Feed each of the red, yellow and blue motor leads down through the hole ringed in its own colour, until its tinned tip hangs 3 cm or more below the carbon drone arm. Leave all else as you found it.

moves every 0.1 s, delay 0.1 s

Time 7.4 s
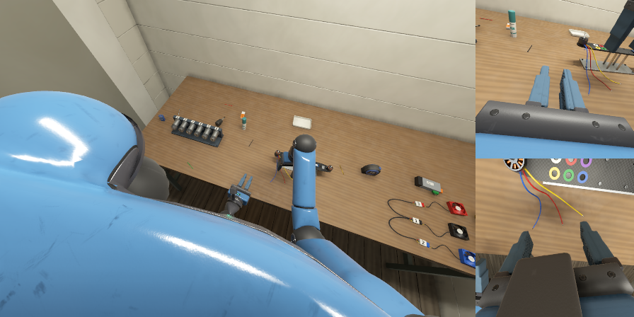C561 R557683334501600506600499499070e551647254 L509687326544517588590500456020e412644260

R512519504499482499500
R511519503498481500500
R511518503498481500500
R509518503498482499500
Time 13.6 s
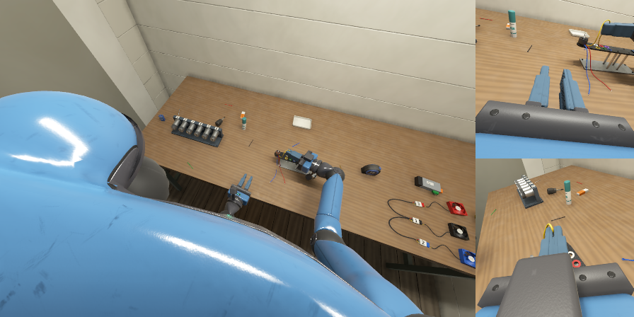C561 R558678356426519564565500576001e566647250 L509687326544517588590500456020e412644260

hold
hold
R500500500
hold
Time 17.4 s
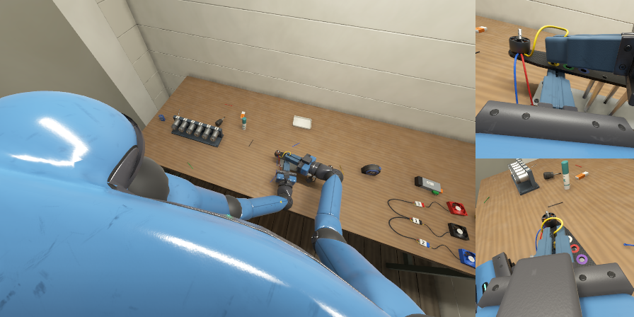C561 R559687355427527563566502576011e567646251 L562697354521507598598500479001e487647278

R501499498 L500500500499500500500
R504497496 L500502500497500501500
R508494493 L500504499495500501500
R511493490 L499506499493500501500
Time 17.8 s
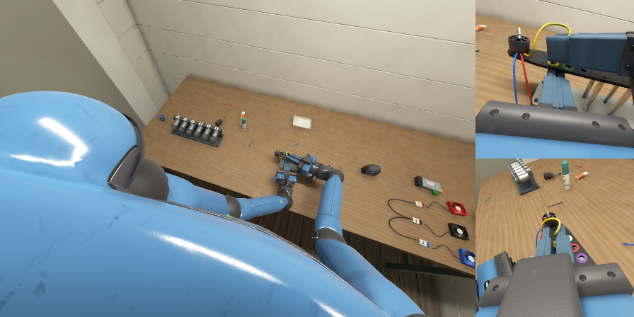C561 R560686354427527563566501576010e567646250 L562697354521509597598500479001e486648278

R512492489 L500507499492500502500
R512491489 L500507499491500502500
R512491490 L499508499491500502500
R510492492 L499508499492500502500
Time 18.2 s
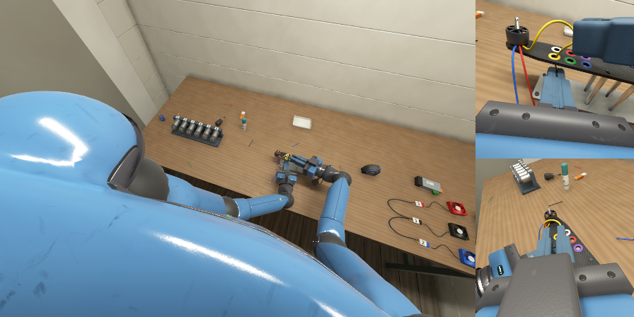C561 R565683350427527563566501575010e567647247 L562700354520521596598500479001e484649277

R506495494 L500505499494500501513
hold
hold
R500499500
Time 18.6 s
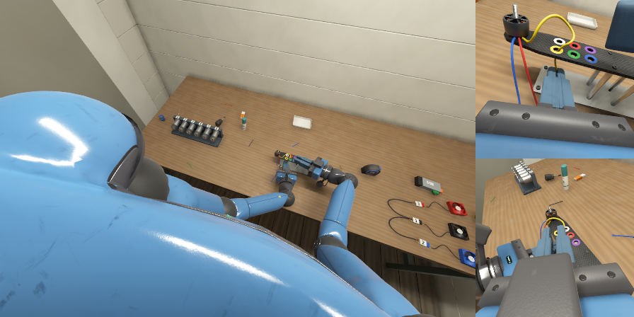C561 R568680347427527563566502575010e567648245 L562703353520530593598500479001e482649277

hold
hold
hold
hold
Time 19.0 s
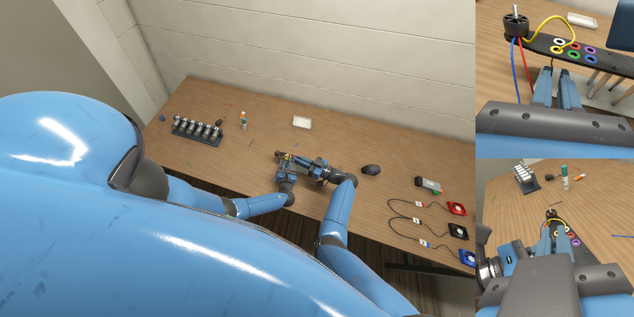C561 R568680347427527563566502576010e567648245 L562703353520530593598500479014e482649277

hold
hold
hold
R498499497493503496526 L498499489
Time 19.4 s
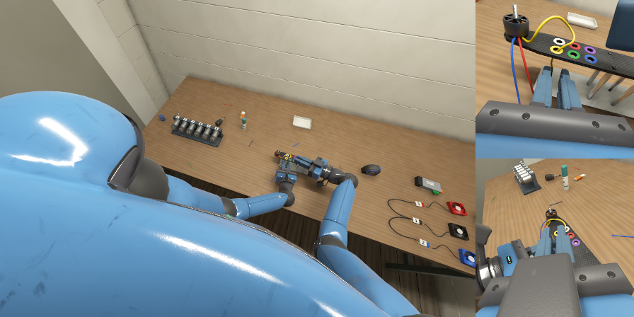C561 R568680347427527563566502576010e567648245 L562703353520530593598500479014e482649277

R497499493487505492500 L494498478
R496499490486506491500 L486495470501502500500
R495501489486507491500 L478492467502504499500
R495505489486507491500 L467489471503505499500
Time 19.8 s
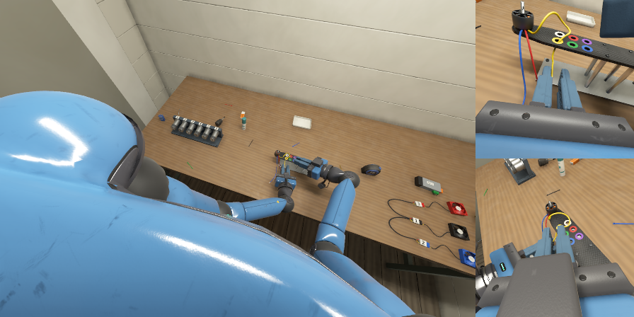C561 R567680344434543562571507571010e563650241 L559702345521529593598500478014e476651273

R496507489486506491500 L459487478503506499506
R497509490486506491500 L454487484503506499500
R497511490486506490500 L452486488504505499500
R497512491486506490500 L452486490504505499500
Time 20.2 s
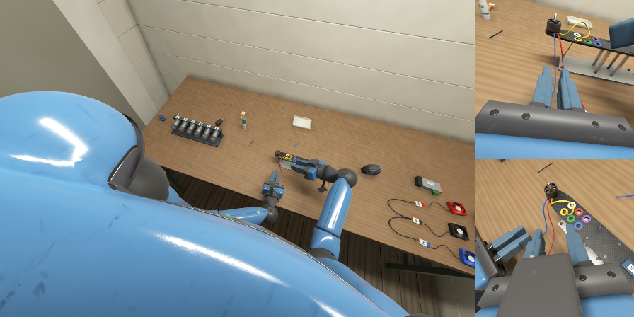C561 R566683340448564556579511561036e559652236 L543696335529526592595499470015e451654268

R496513491485507491500 L453487491503506499500
R496514492485507491500 L456487491503506499500
R496514494486506491500 L459488490503505499500
R495514496486506491500 L463491490503505499500
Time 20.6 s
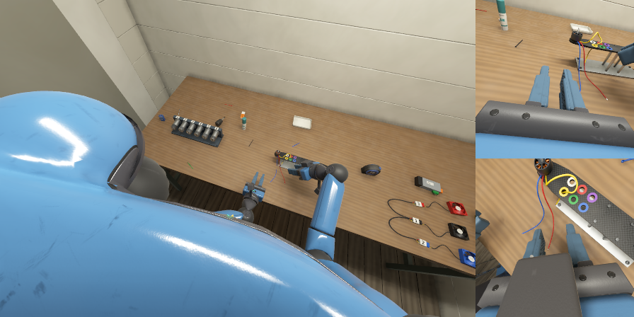C561 R564689336464582544586511550036e556652236 L522690330538521590592500461020e426650263

R494515497486507491500 L469493491503505499500
R494514499486507491500 L483495494
R494514500485506491500 L495498498
R494513502485506491500
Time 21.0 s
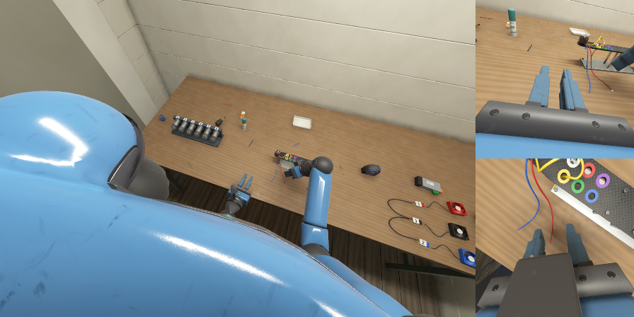C561 R562696334480594528592508539036e555651241 L509687326544518588590500456020e413644260

R494511504486506491500
R494508505486506490500
R494506504487506491500
R496503503492504495500
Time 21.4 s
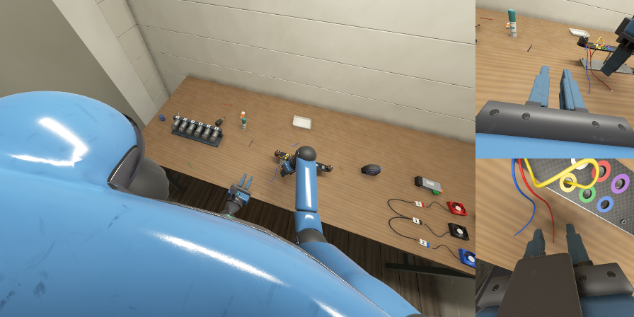C561 R559701336495600507596502528036e552647252 L509687326543518588590500456020e412644260

hold
hold
hold
R500504500500500500477
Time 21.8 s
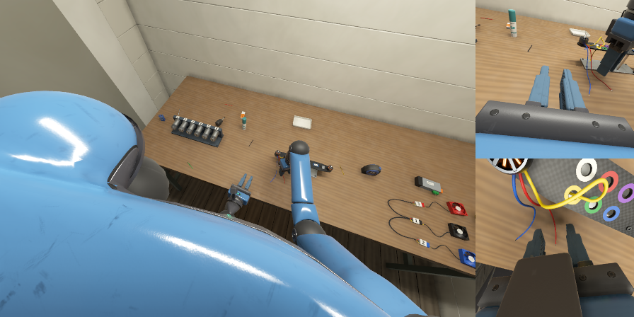C561 R558702337500600500597500525036e552645257 L509687326543518588590500456020e412644260

R499508501
R498508502
R499508502
R500511501
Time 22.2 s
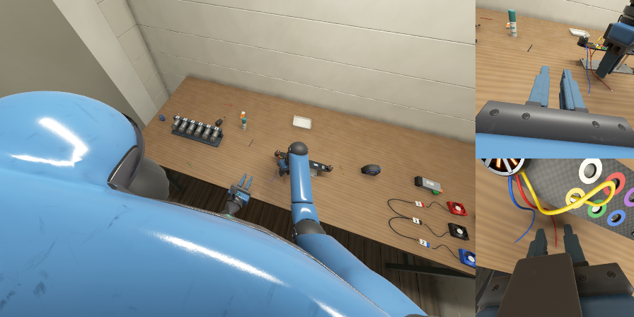C561 R558704337500600500597500525022e552645257 L509687326543518588590500456020e412644260

R500513500
R500512500
R500509500
hold
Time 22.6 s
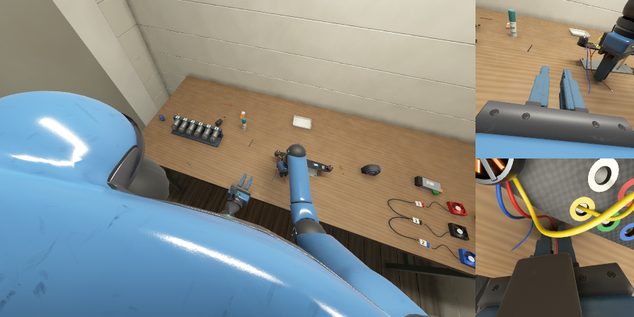C561 R558710337500600500597500525013e552645258 L509687327543518588590500456020e412644260

hold
R500501500500500500487
hold
hold
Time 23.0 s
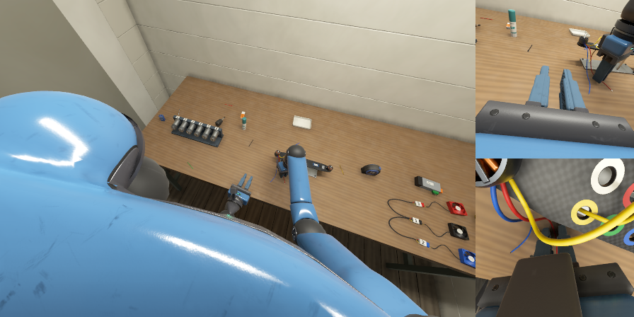C561 R558710337500600500597500525012e552645258 L509687327543518588590500456020e412644260

hold
hold
hold
hold
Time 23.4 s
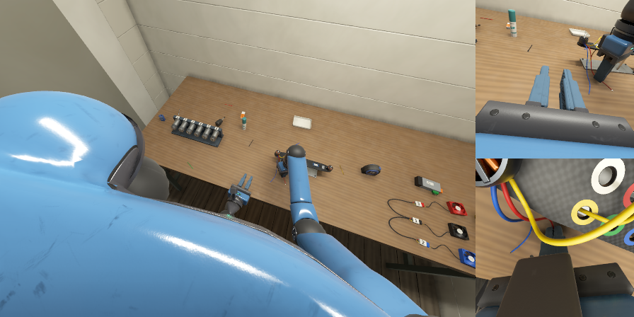C561 R558710337500600500597500525001e552645258 L509687327543518588590500456020e412644260

hold
R497492501503499502500
R494483503507497504500
R492477504511496506500
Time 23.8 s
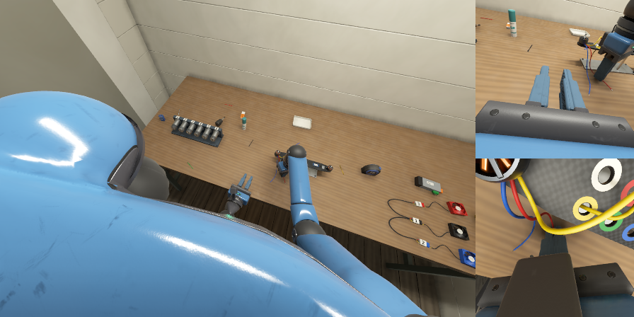C561 R557708338498600503597501526001e552645257 L509687326543518588590500456020e412644260

R491474504513495507500
R492471504515494508500
R494470506515494508500
R497470508515494508500
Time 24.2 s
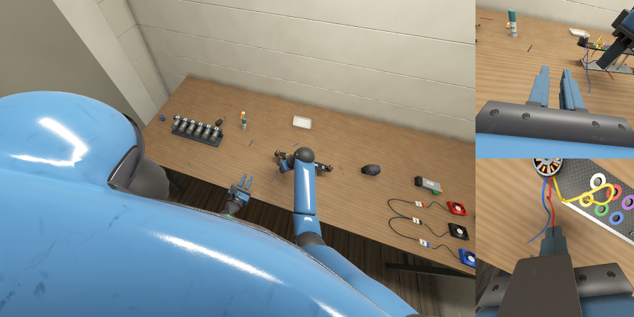C561 R553696340486596523594505534001e552649249 L509687327543518588590500456020e412644260

R499469509515493508500
R502469510515494508500
R506470512515494508500
R511474513515494508500
